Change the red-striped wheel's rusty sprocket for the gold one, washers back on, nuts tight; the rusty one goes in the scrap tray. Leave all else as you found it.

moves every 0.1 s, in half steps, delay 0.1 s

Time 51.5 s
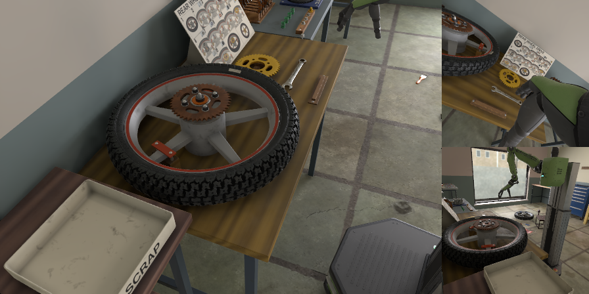C545 R602638509500600500417500555096t515488623i521606624m504606625r487607622e642525521

hold
R500494500
R500482500e500482500
R500466500e494464499
R500452500e503454499
R501444498e517452503
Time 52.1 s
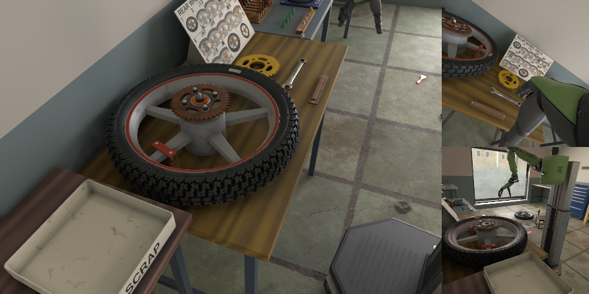C545 R602632509500600500417500555096t515488623i521606624m504606625r487607622e642518521

R501442498e515450502
R500446500e509452501
R499452502e502454501
R499454502e500456500
R500462500e491458499
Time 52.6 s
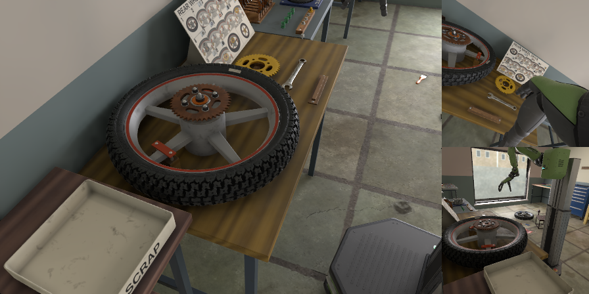C545 R602620509499600500416499555096t515488623i521606624m504606625r487607622e644508521

R500474500e483468497
R500490500
hold
hold
hold
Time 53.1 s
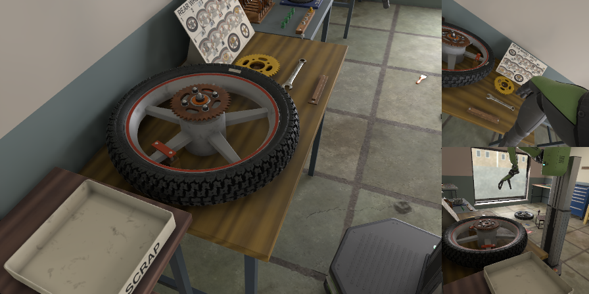C545 R602615509500600500417500555096t515488623i521606624m504606625r487607622e642501521

hold
R497492512505500503500
R497482528509502508500
R498470553518506513500
R503460572524508517500
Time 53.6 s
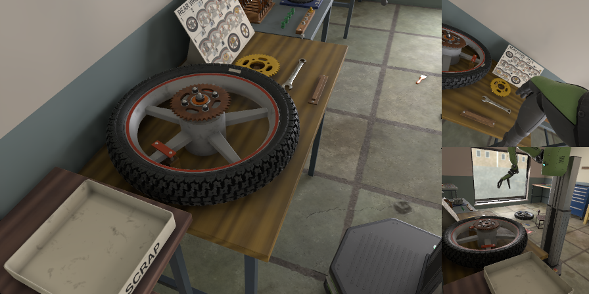C545 R601613513496600505417494556096t515488623i521606624m504606625r487607622e646502522

R509454581526512519500
R515454582527514517500
R522456579528516515500
R528460576528520512500
R538468573525522509500
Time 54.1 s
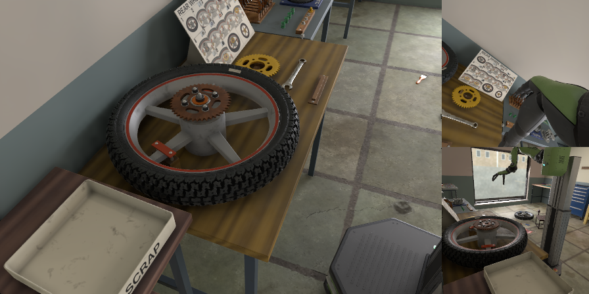C545 R604601535484594530427468561096t515488623i521606624m504606625r487607622e676510526

R544474570525524506500
R547486557520526503500
R545496544513526501500e569598477
R540506534510524499500e568634462
R531520522505522496500e558668449
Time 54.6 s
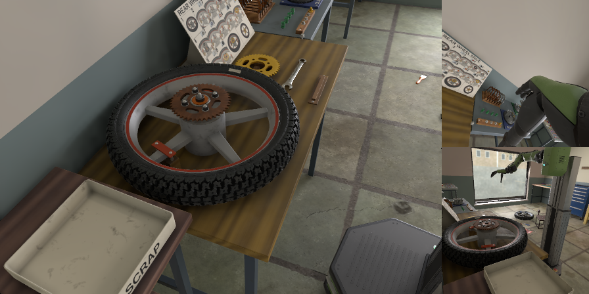C545 R616597551490587549443455569096t515488623i521606624m504606625r487607622e701534522

R527528510500520493500e530658448
R522532502495520492500
R506540490489516491500
R493550477485512491500
R479552461479506489500
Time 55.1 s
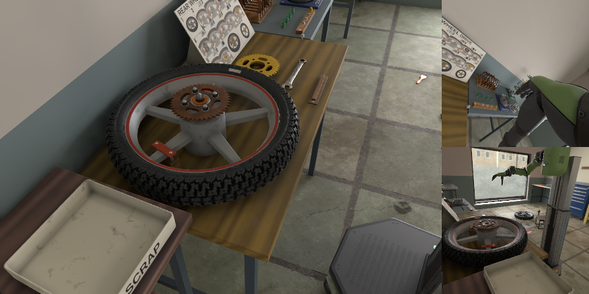C545 R622608551505590543454464581096t515488623i521606624m504606625r487607622e705581505

R463554446474500489500
R445552433470494491500
R432540427472486492500
R426528426473482495500
R424518425476478497500
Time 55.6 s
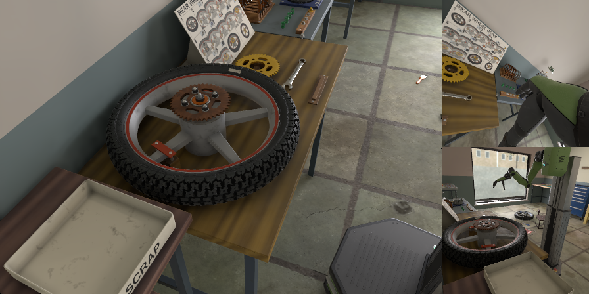C545 R609619535511597523447486584096t515488623i521606624m504606625r487607622e685606491

R432510435479480499500
R451504451486484501500
R470500469491490499500
R487500487496494500500
hold
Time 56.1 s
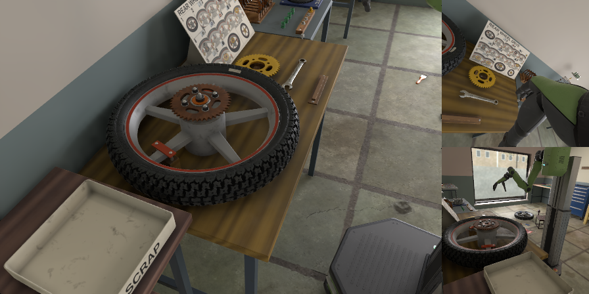C545 R596621522510599511436498577096t515488623i521606624m504606625r487607622e665615479

hold
R501500498
B494500507
B484500519
R501498498 B472499535
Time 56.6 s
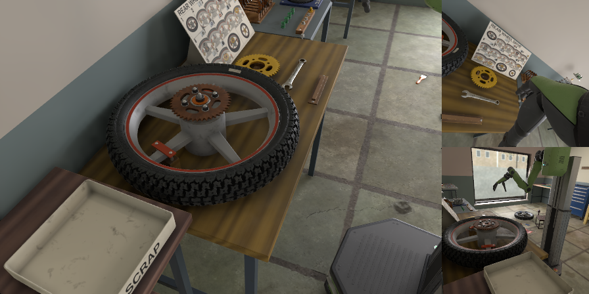C545 R595622520510599510435498576096t515488623i521606624m504606625r487607622e664616478

B461498549
B451497560
R502498497 B444497567
B441496571
B440496573
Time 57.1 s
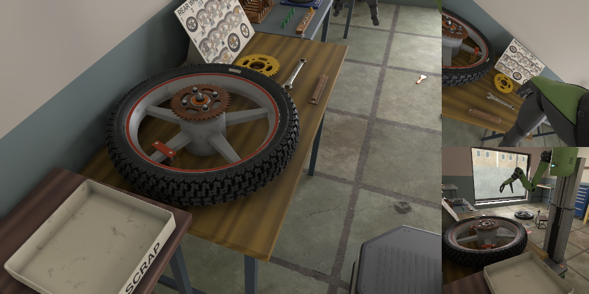C545 R593621494507599512420498561096t515488623i521606624m504606625r487607622e669616468

R500500500 B441496571
B445497566
B452497558
R499500502 B461498547
B472499534
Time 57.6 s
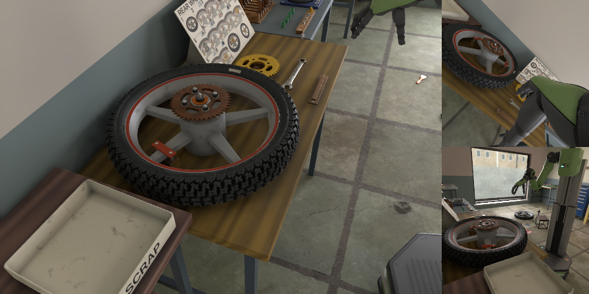C545 R599621463503599513408498539096t515488623i521606624m504606625r487607622e678616456

B484499518
R496504502 B497499509
B510499512
R494502501 B522500527
R491502499 B533501546
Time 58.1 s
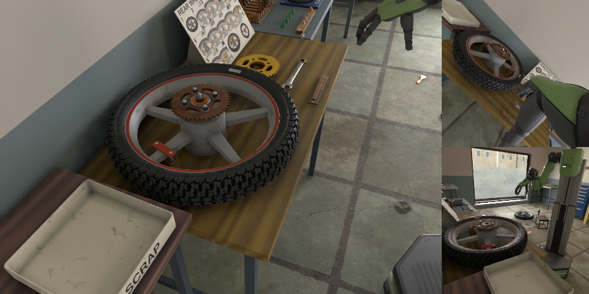C545 R598621457502599514406498533096t515488623i521606624m504606625r487607622e680616453

B543502559
R491502495 B550503567
B555503573
B557504576
B557504576
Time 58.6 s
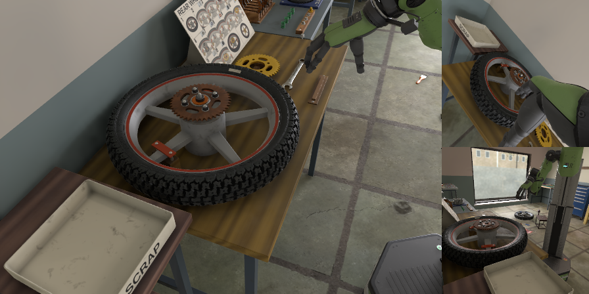C545 R558621428500599514401498511096t515488623i521606624m504606625r487607622e643616445

B553504571
B548503563
B541503553
B532502541
R505498503 B520501525
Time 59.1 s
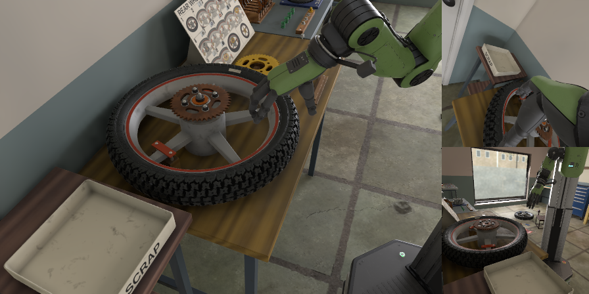C545 R524622387497599514401499486096t515488623i521606624m504606625r487607622e598616422

B509501508
B505501494
B510501481
B519500468
R494504499 B527500455
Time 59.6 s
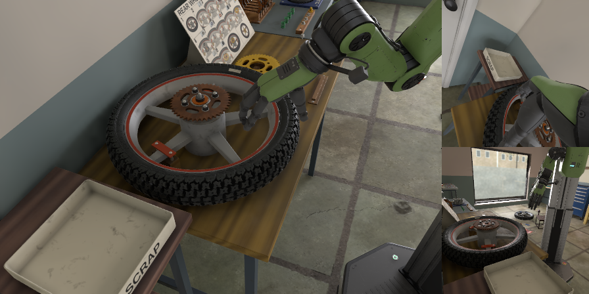C545 R520621389496599513401498489096t515488623i521606624m504606625r487607622e594616421

R491504499 B534499444
B540498434
B544498427
B547497423
R499502502500502500500 B548497420
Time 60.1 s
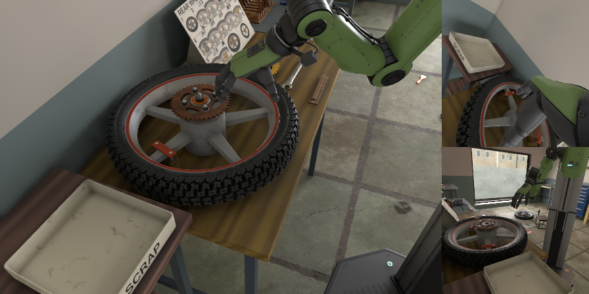C545 R508621410499599514401498510096t515488623i521606624m504606625r487607622e588616426

B549496419
R499500502500500500500 B548496421
B545497427
B540497435
B535498443
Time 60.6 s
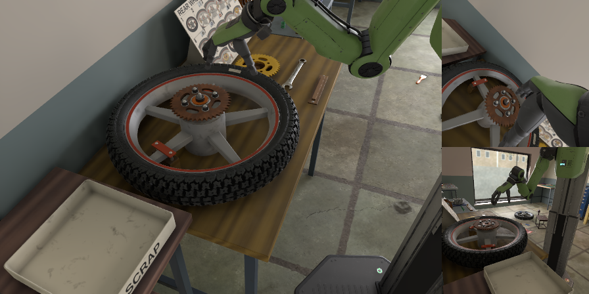C545 R500621445504599514408498540096t515488623i521606624m504606625r487607622e581616437

B529498453
B522499466
R501498498 B514499479
B506499492
R502498497
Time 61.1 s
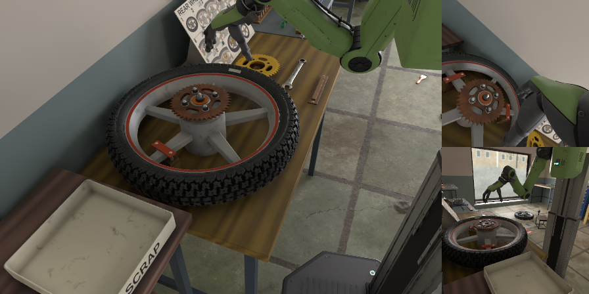C545 R500621459505599513413498550096t515488623i521606624m504606625r487607622e579616441

hold
hold
hold
hold
Rm500499500 B500500500
